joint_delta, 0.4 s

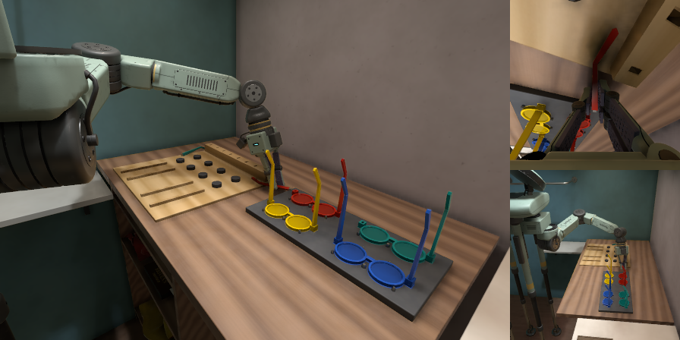R joints -68 103 97 107 67 65 -140, 716 50 825, 10 -32 -94, 96 29 0, 10. Torso joints 619. Base. Camera 207 -403 1135, 64 67 -37, 73 -68 3

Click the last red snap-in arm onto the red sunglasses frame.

R498504495501495504500490 B500500500
